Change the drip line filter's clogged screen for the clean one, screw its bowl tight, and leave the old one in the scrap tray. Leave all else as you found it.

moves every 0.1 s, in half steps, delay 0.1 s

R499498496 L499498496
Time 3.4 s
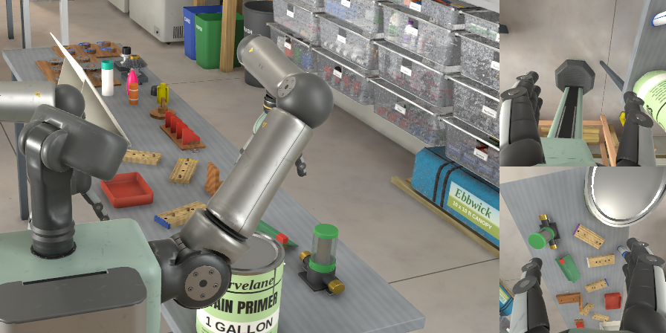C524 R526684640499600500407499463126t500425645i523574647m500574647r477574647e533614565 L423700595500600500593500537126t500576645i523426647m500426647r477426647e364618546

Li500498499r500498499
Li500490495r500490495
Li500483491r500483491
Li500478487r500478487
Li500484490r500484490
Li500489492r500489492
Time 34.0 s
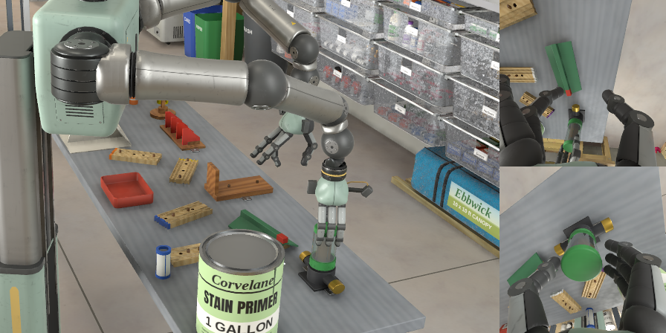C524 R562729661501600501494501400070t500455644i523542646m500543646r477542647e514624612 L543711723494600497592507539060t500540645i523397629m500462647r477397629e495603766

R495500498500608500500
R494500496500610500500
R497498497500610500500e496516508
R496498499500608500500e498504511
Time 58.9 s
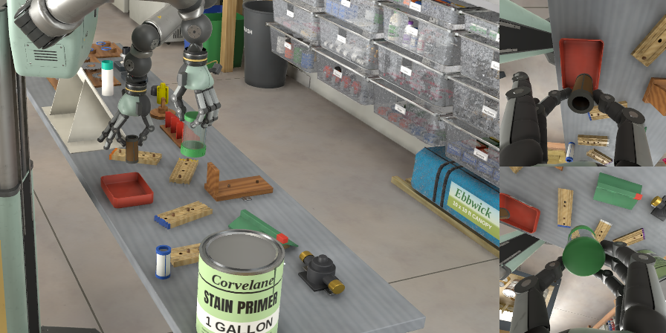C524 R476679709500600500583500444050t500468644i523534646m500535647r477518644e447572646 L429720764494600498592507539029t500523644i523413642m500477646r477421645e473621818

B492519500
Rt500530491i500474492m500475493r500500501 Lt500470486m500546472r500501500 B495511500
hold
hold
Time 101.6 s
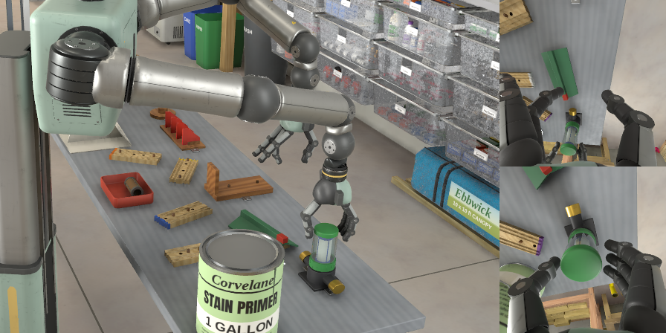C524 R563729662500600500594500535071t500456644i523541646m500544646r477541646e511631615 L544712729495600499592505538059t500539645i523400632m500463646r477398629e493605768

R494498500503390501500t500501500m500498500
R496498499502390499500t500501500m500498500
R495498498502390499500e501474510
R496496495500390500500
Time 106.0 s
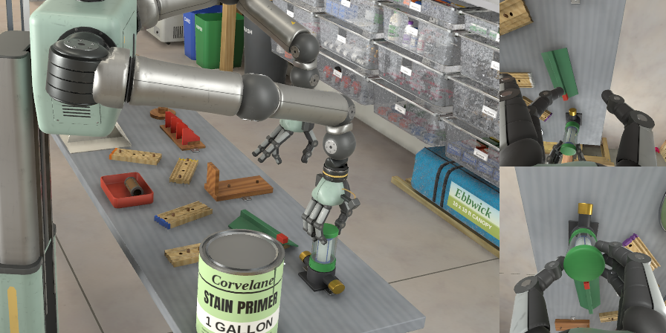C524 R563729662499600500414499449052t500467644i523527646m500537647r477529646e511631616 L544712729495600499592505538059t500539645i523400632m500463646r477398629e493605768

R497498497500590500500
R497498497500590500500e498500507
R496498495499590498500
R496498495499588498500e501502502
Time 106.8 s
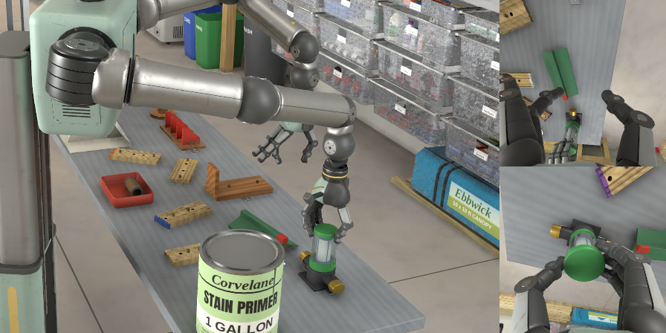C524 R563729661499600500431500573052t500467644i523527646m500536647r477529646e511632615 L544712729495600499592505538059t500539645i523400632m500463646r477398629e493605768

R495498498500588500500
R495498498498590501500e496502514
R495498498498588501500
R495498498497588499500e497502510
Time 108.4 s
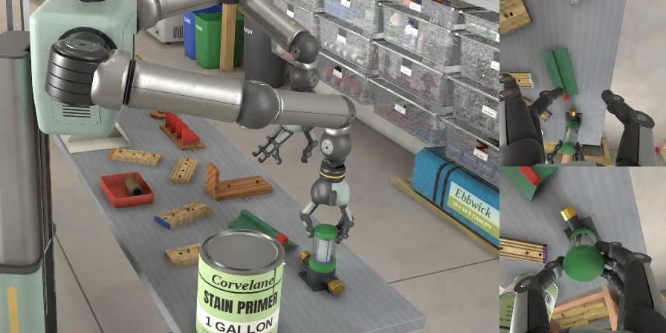C524 R562730662501600500599499513052t500466644i523527645m500536647r477529646e511634613 L544712729495600499592505538059t500539645i523400632m500463646r477398629e493605768

hold
hold
R497498497501510502500e496494512
R497498497501518502500
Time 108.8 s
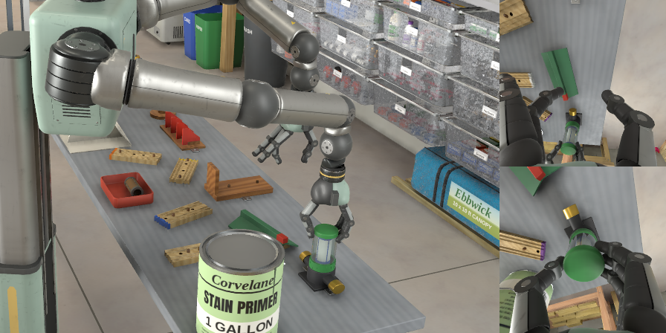C524 R562730662501600500599499512052t500466644i523527645m500536647r477529646e511634614 L544712729495600499592505538059t500539645i523400632m500463646r477398629e493605768

R497498497501522502500
R497498497500524500500
R497498497500524500500
R497498497501524502500
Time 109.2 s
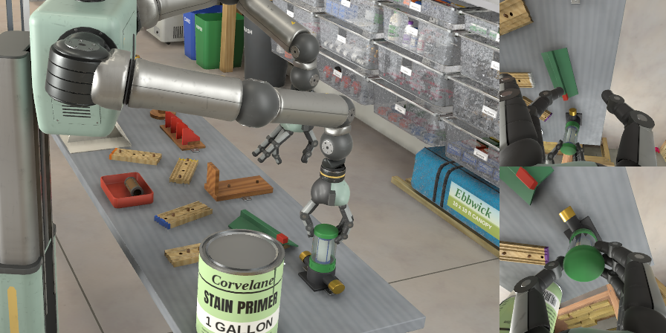C524 R562730662501600500600499496052t500466644i523526645m500536647r477529646e511633614 L544712729495600499592505538059t500539645i523400632m500463646r477398629e493606768

R497498497501520502500
R497498497500496500500
hold
hold
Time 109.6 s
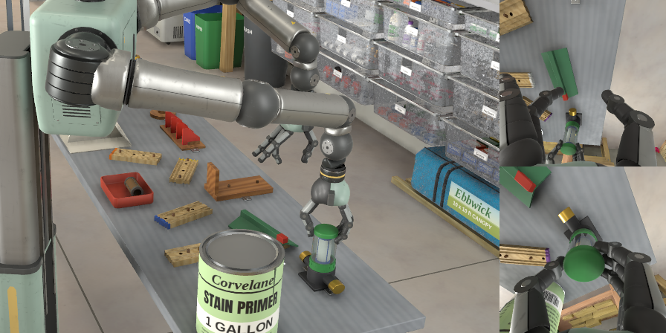C524 R562730662501600500600499496052t500466644i523526645m500536647r477529646e511634614 L544712729495600499592505538059t500539645i523400632m500463646r477398629e493605768

hold
R497498497500506500500
Rt500524494i500492498m500482497r500488497
Rt500507499i500498500m500495500r500496500
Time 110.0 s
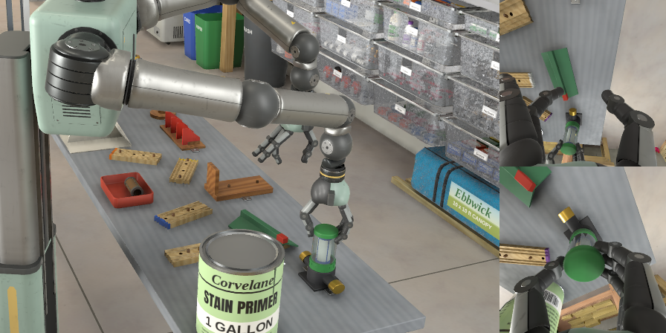C524 R562730662501600500600499495052t500466644i523526645m500536647r477529646e511634614 L544712729495600499592505538059t500539645i523400632m500463646r477398629e493606768

Rt500499500i500501500m500501500r500501500
R497498497500502500500
Ri500501500m500501500r500501500
R495498498t500500499i500502500m500501500r500501500
R495496498500500500500t500499500i500503500m500502500r500502500
R497488497t500495500i500509500m500506500r500508500
R497474497t500490500i500517501m500509500r500514500
R495454498t500485500i500518501m500511500r500515500e508464497
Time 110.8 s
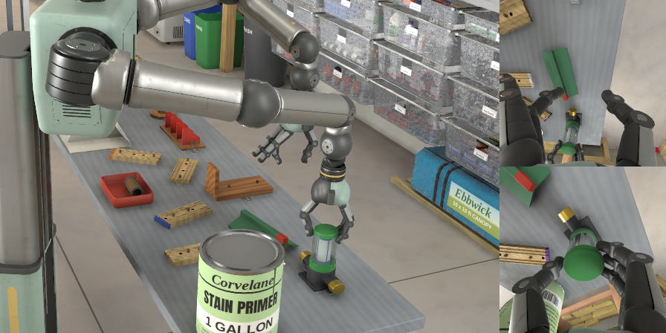C524 R562729662501600500600499495060t500462645i523530645m500540647r477533646e511633614 L544712729495600499592505538059t500539645i523400632m500463646r477398629e493605768

R495438498t500488500i500514501m500510500r500512500e506448494
R497428497t500493500m500505499e505442496
R495428498501500502500t500498500m500502500e503442501
R495440498m500499500e499454504
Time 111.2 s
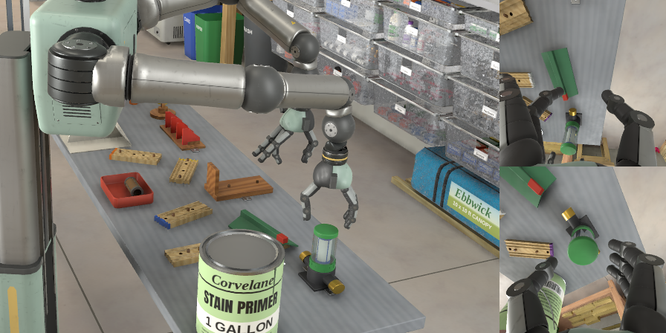C524 R562717662501600500600499495083t500450645i523548647m500551647r477547646e513623610 L544712729495600499592505538059t500539645i523400632m500463646r477398629e493606768

R497456497m500498500e498466507
R497476497e499480509
R497490497e499488509
hold
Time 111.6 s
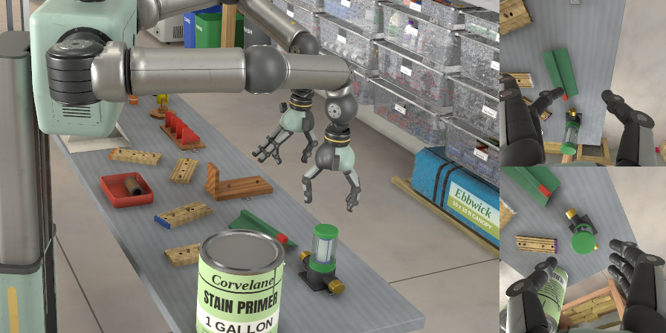C524 R562707662500600500600500495082t500450645i523548647m500549647r477548646e513614610 L544712729495600499592505538059t500539645i523400632m500463646r477398629e493605768

hold
hold
hold
hold
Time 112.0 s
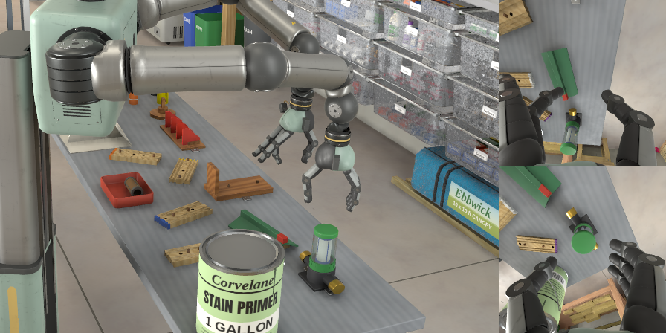C524 R562707662500600500600500495082t500450645i523548647m500549646r477548646e513613610 L544712729495600499592505538059t500539645i523400632m500463646r477398629e493605768

hold
hold
hold
hold
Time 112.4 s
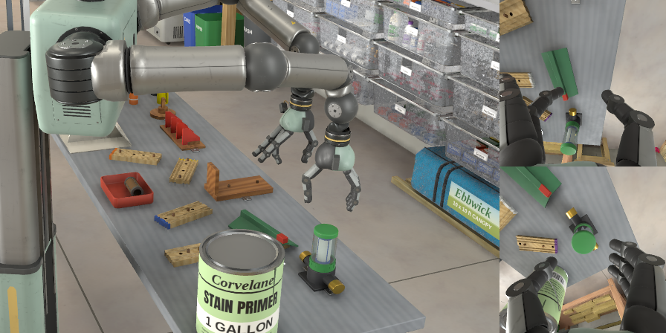C524 R562707662500600500600500495082t500450645i523548647m500549646r477548646e513613610 L544712729495600499592505538059t500539645i523400632m500463646r477398629e493605768

hold
hold
hold
hold
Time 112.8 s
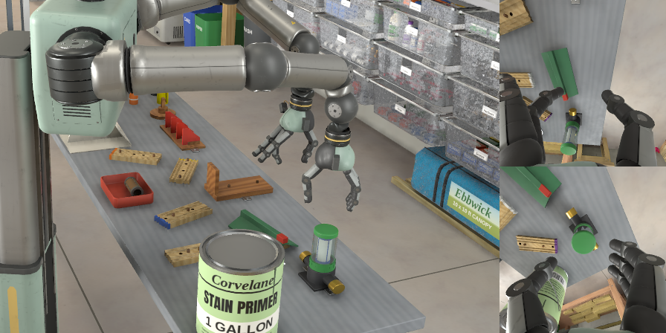C524 R562707662500600500600500495082t500450645i523548647m500549646r477548646e513613610 L544712729495600499592505538059t500539645i523400632m500463646r477398629e493605768

done
